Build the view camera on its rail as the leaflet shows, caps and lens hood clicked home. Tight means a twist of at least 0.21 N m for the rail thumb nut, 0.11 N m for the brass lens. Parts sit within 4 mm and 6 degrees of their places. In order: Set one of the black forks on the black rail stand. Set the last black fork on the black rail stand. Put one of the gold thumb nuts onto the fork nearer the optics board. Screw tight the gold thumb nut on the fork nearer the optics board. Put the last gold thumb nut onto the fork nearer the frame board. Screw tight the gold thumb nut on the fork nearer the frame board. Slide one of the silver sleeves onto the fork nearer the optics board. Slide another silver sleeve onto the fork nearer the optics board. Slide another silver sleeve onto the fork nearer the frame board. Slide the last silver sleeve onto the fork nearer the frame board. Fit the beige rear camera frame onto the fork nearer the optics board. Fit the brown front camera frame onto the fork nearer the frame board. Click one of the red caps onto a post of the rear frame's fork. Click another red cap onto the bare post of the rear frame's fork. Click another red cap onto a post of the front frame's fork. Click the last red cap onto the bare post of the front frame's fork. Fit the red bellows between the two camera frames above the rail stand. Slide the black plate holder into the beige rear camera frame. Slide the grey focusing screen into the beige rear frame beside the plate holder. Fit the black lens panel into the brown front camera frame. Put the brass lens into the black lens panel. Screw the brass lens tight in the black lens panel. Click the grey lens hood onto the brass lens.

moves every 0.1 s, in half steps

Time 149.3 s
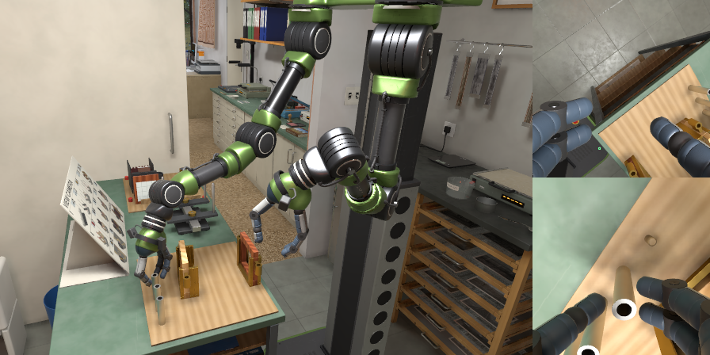C522 R428663466500600500546500589023t500480645i512520646m488520646e496585542 L507605422476597490407480531046t500532645i512469647m488469647e577605480

Rt500505500i500496500m500496500
Rt500505500i500496500m500496500
Rt500505500i500496500
Rt500505500i500496500m500496500
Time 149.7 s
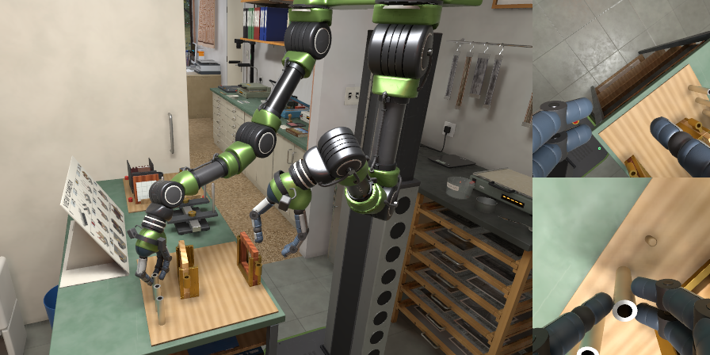C522 R428663466500600500546501589015t500485645i512516646m488517646e496585542 L507605422476597490407480531046t500532645i512469647m488469647e577605480

Rt500505500i500496500m500496500
Rt500505500i500496500
Rt500501500i500499500m500501500
Rt500504498i500497499m500498499
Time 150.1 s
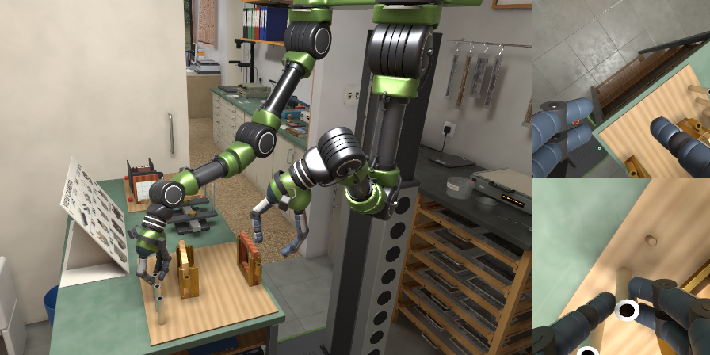C522 R428663466500600499546501589010t500487646i512514647m488515646e496585542 L507605422476597490407480531046t500532645i512469647m488469647e577605480

Rt500507496i500495498m500495498
Rt500509495i500493497m500493497
Rt500508496
R501496503t500507497i500492497m500493498
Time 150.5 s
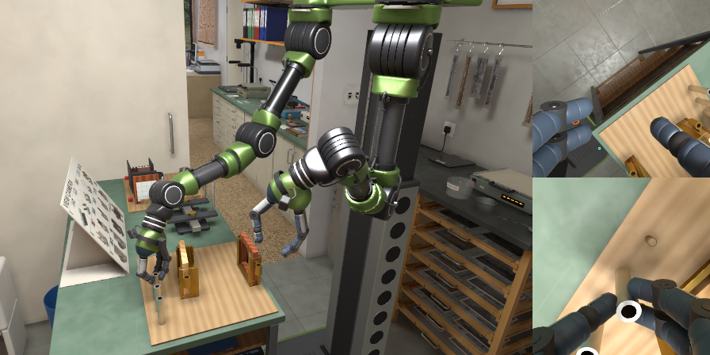C522 R428663466500600500546500589007t500490644i512513646m488514646e496585542 L507605422476597490407480531046t500532645i512469647m488469647e577605480

R501484503
R501468503
R501448507500502500500
R503432519
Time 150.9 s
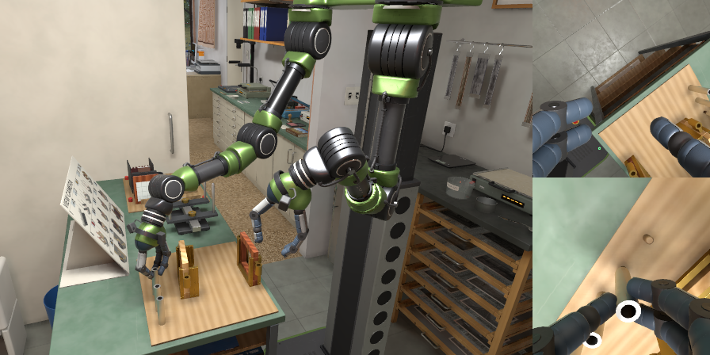C522 R428658466500600499547501588007t500489644i512513646m488514646e497586543 L507605422476597490407480531046t500532645i512469647m488469647e577605480

R509426553500504500500
R513428590500508500500
R515434627501512498500
R517440649501514498500
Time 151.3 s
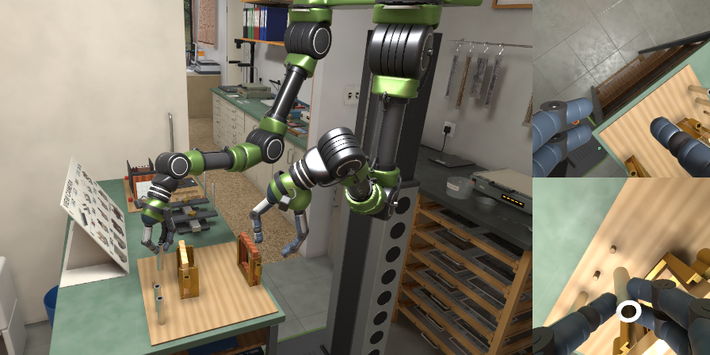C522 R430646481499600499551501586007t500489644i512513646m488514646e503593553 L507605422476597490407480531046t500532645i512469647m488469647e577605480

R519446661501516498500
R522450664501516498500
R522452664503518499500
R522454664503520499500
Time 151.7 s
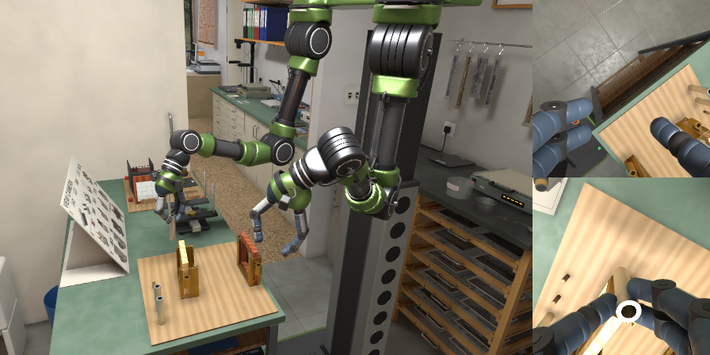C522 R433637509500600499559501581007t500489644i512513646m488514646e513601568 L507605422476597490407480531046t500532645i512469647m488469647e577605480

R522456664503522499500
R521456666501522498500
R519454665503522499500
R519454665503522499500
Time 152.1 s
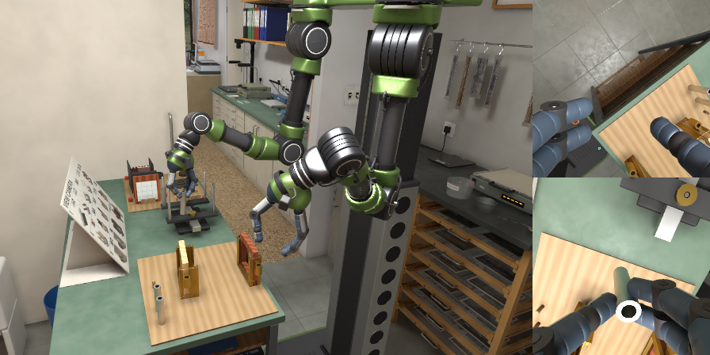C522 R436630533500600499568501574007t500489644i512513646m488514646e523604577 L507605422476597490407480531046t500532645i512469647m488469647e577605480

R520454663503522499500
R522454664501522498500
R522454664501520498500
R522454664503520499500
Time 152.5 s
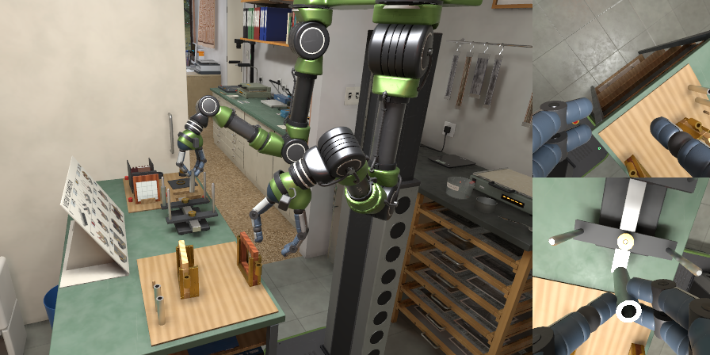C522 R439622560500600499576501564007t500489644i512513646m488514646e530604582 L507605422476597490407480531046t500532645i512469647m488469647e577605480

R522458664503518499500
R520462663503516499500
R519472655502514501500
R517482639502510501500
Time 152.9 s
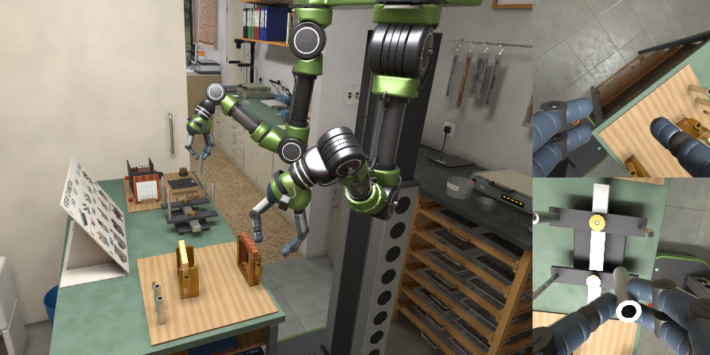C522 R442616590500600499583501556007t500489644i512513646m488514646e530604584 L507605422476597490407480531046t500532645i512469647m488469647e577605480

R514500603503508499500
R510514567
R504514532
R503508514
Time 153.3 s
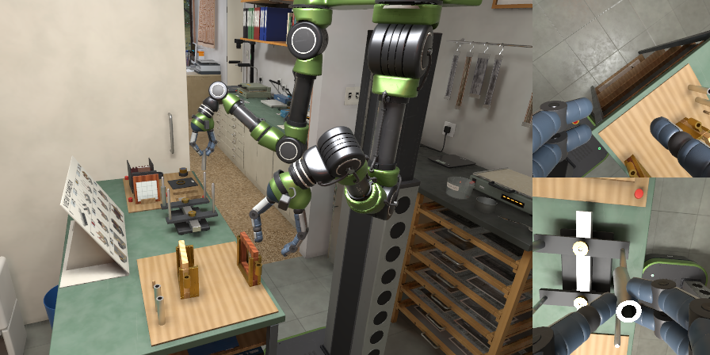C522 R444617601500600499584500554007t500489644i512513646m488514646e529604585 L507605422476597490407480531046t500532645i512469647m488469647e577605480

Rt500506498m500493497
hold
hold
hold
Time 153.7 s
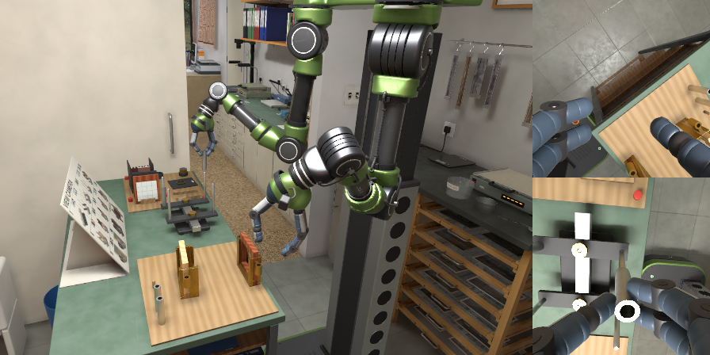C522 R444617602500600500584500554007t500489645i512512646m488513646e529604585 L507605422476597490407480531046t500532645i512469647m488469647e577605480

hold
R503500499
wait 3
R502504496503500499500
R500510494505500498500
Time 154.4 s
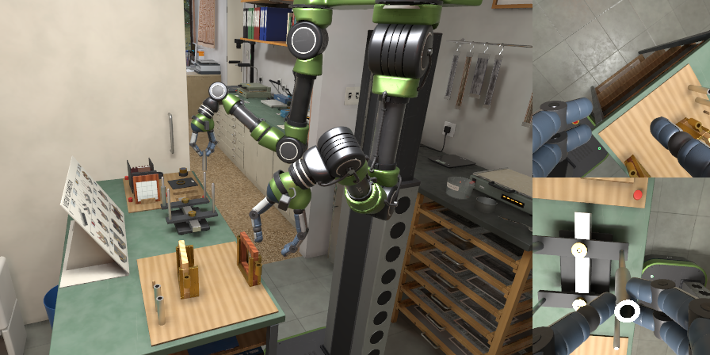C522 R444618601500600500584499554007t500489645i512512646m488513646e529604585 L507605422476597490407480531046t500532645i512469647m488469647e577605480

R500518494505500498500
R502524496
R503536499
R504548502
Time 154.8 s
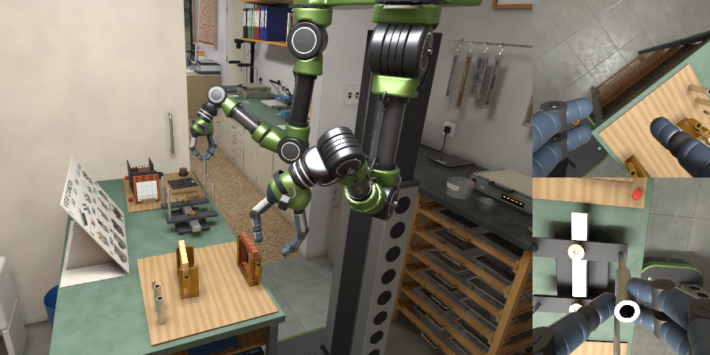C522 R444621601502600503584497554007t500489645i512512646m488513646e531604584 L507605422476597490407480531046t500532645i512469647m488469647e577605480

R502568501
R502584501
R503594499
R503594499
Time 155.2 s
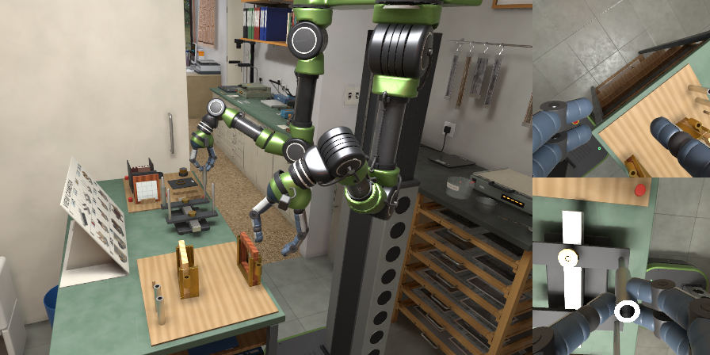C522 R443635601502600503584497554007t500489645i512512646m488513645e535605583 L507605422476597490407480531046t500532645i512469647m488469647e577605480

R504582500
R503566499
R503548499
R503534499
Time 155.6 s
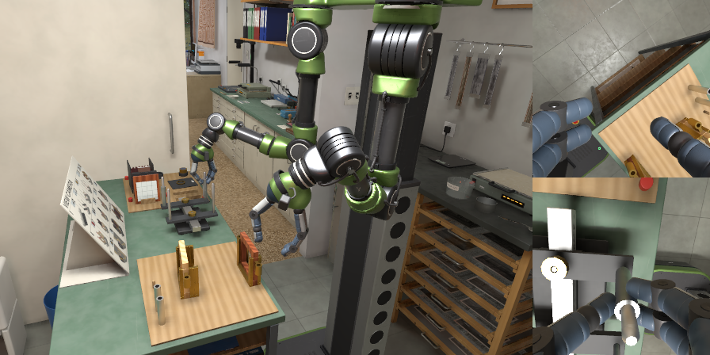C522 R443647601502600503584497554007t500489645i512512646m488513645e538604582 L507605422476597490407480531046t500532645i512469647m488469647e577605480

R503520499
hold
hold
hold
Rt500504499i500496499m500497499 Lt500496501i500505500m500505500
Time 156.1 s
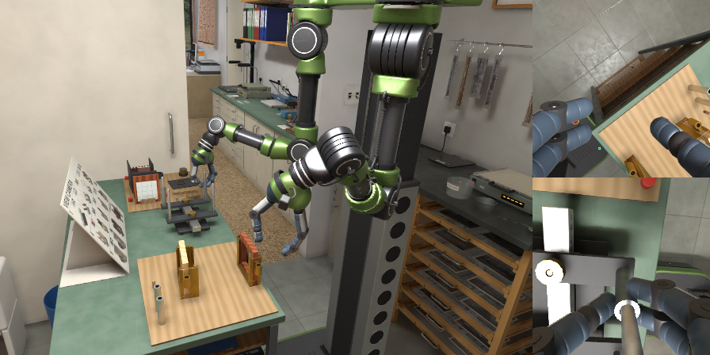C522 R443650601501600503584497554006t500489645i512512646m488513645e539604582 L507605422476597490407480531046t500532645i512469647m488469647e577604480

Rt500501500i500499500m500500501
Rt500498500i500502500m500502500 Lt500496500i500505500m500505500
Rt500497500i500503500m500503500 Lt500495500i500505500m500505500
Rt500496500i500504500m500504500 Lt500495499m500503500
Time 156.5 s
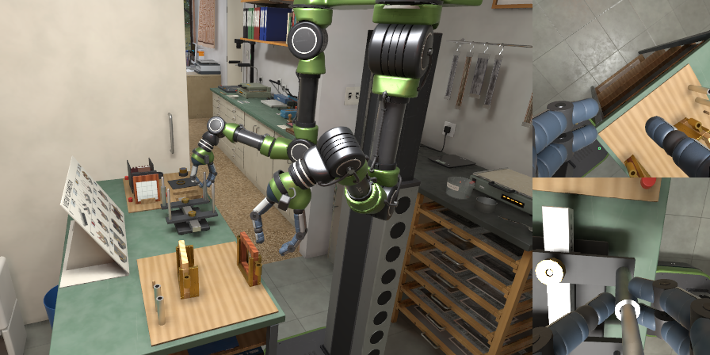C522 R444650601502600503584497554010t500487645i512515646m488515646e539604582 L507605422476597490407480531036t500527645i512474647m488474647e577605480

Rt500492500i500506500m500507500 Lt500487496i500509497m500509497
Ri500506500m500505500 Lt500496499i500503499m500503499
Ri500504500m500503500 Lt500490497i500509498m500509498
Rt500497500m500501501 Lt500505503i500497502m500497502
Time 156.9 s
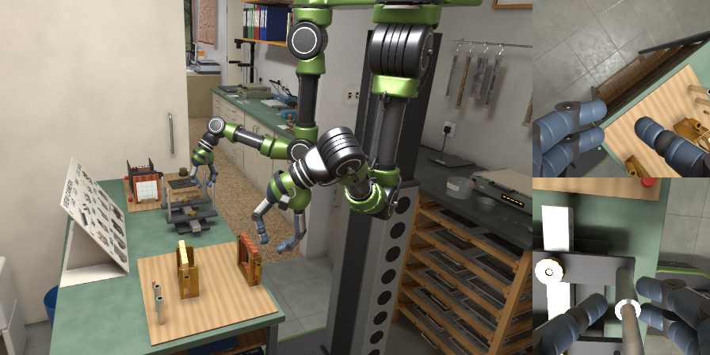C522 R444650600502600503584497554023t500480645i512521646m488520646e539604582 L507605422476597490407480531021t500519643i512480645m488480645e577605480

Lt500505502
R502490501
R502476501
R500450500 Li500499500
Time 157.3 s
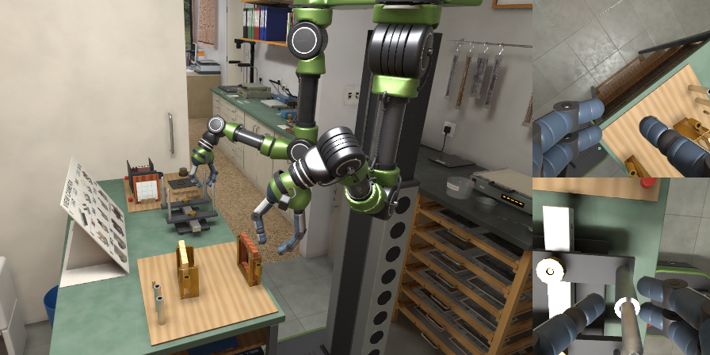C522 R444649600501600503584497554025t500478645i512521646m488521647e539604582 L507605422476597490407480531029t500523645i512478647m488478647e577605480

R500420500500502500500
R502388496499502502500
R506362491
R512346481498496504500
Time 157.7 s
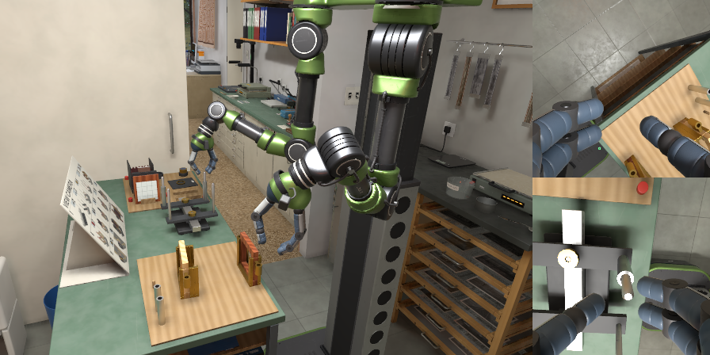C522 R443632600500600502585498553025t500478645i512521646m488521647e536605583 L507605422476597490407480531029t500524645i512477647m488477647e577605480

R519340469499490508500
R516360450497474514500
R507394429496458520500
R498434415495444524500
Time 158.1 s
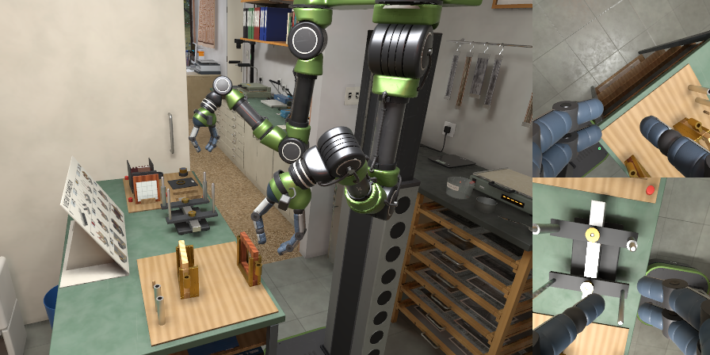C522 R445608592493600501578505563025t500478645i512521646m488521647e530604584 L507605422476597490407480531029t500524645i512477647m488477647e577605480

R491470406493436527500
R494492413491440527500
R500500431493454523500
R505500457494470515500
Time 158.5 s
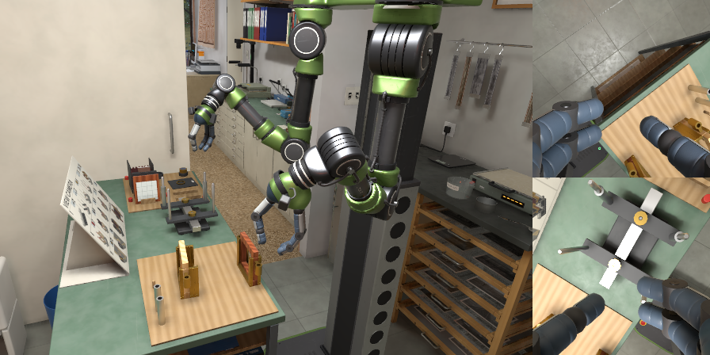C522 R444605578479597493551517585025t500478645i512521646m488521647e533604583 L507605422476597490407480531029t500524645i512477647m488477647e577605480

R506500479497484507500
hold
hold
hold
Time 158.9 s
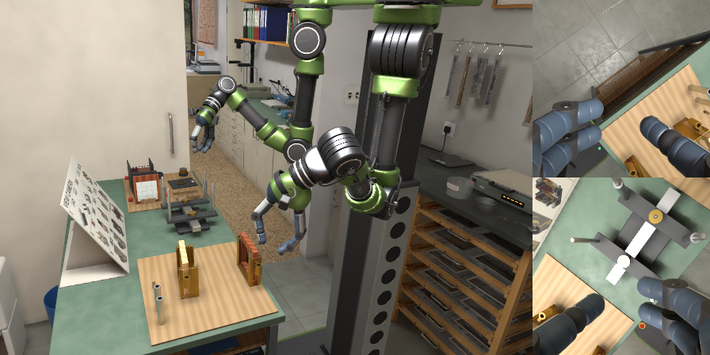C522 R444605575476597490544519588025t500478645i512521646m488521647e534604583 L507605422476597490407480531029t500524645i512477647m488477647e577605480

B500499500
B500491500
B500478500
B500464500
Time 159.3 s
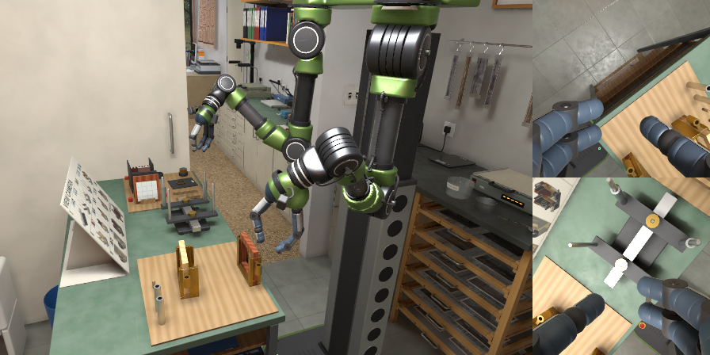C522 R443604579476597491544519588025t500478645i512521646m488521647e533604587 L505606426476597491407480531029t500524645i512477647m488477647e575605484

B500454500
B500450500
B500453500
B500462500
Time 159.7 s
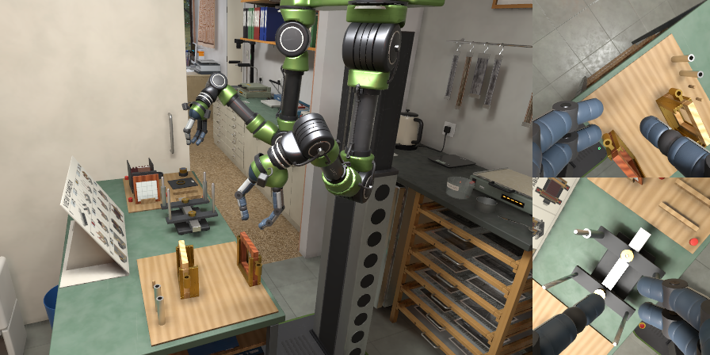C522 R433605602477597490544520587025t500478645i512521646m488521647e525604606 L496604449476597489407481532029t500524645i512477647m488477647e568605503

B500476500
hold
hold
hold
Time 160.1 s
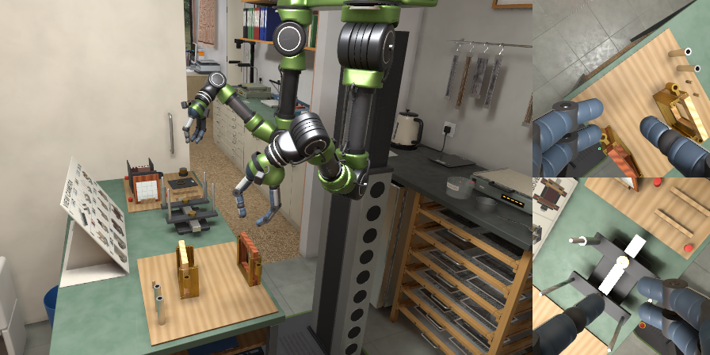C522 R432605603476597490544520588025t500478645i512521646m488521647e523605611 L495605451476597490407480531029t500524645i512477647m488477647e565605508

hold
hold
hold
hold
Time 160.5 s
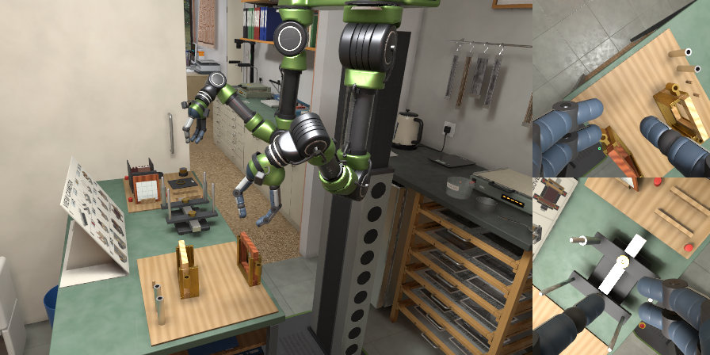C522 R432605603476597490544520588025t500478645i512521646m488521647e523604611 L495605451476597490407480532029t500524645i512477647m488477647e566605508

hold
hold
hold
hold
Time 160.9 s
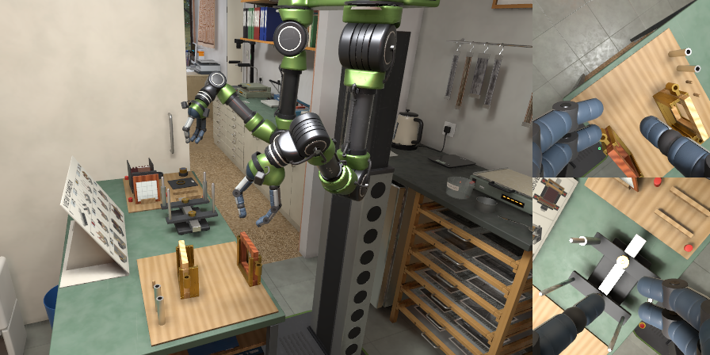C522 R433605603476597490544520588025t500478645i512521646m488521647e523604611 L495605450476597490407480531029t500524645i512477647m488477647e565605508

hold
hold
L490506504
L477516504501498498500
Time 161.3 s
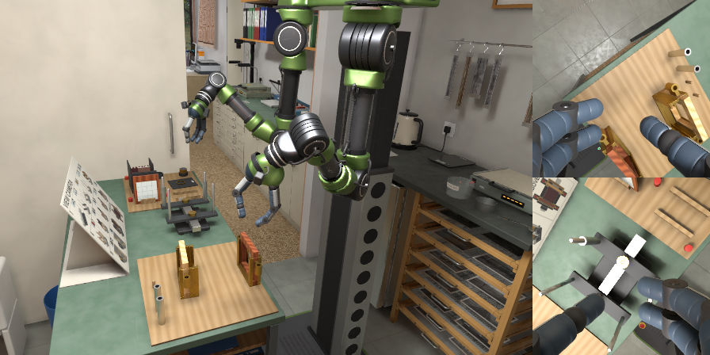C522 R433605603476597490544520588025t500478645i512521646m488521647e523604611 L494606451476597490407480531029t500524645i512477647m488477647e565605508

L453532505502496496500
L429550506502492494500
L402566508503486493500
L384578509505482489500
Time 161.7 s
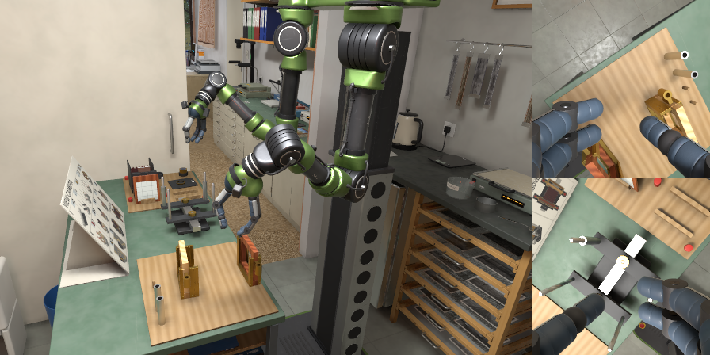C522 R433605603476597490544520588025t500478645i512521646m488521647e523604611 L481615451481598491405484526029t500524645i512477647m488477647e563604506

L374584512507478488500
L370586512508478486500
L368588511510476487500
L369590509510476487500
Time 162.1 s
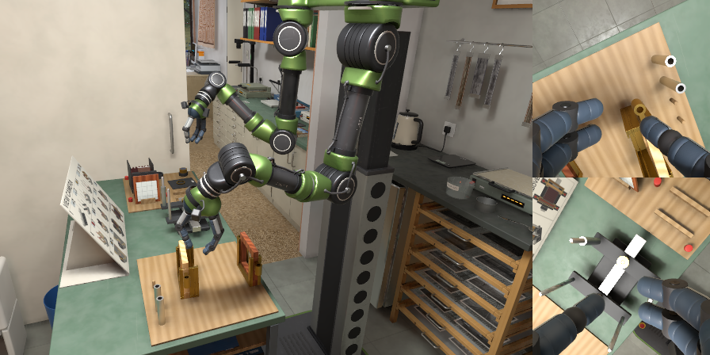C522 R432605603476597490544520588025t500478645i512521646m488521647e523604611 L459630453491599494401492512029t500524645i512477647m488477647e552603499

L373592509509476489500
L378592509508478490500
L393590508507482492500
L413584508505486493500
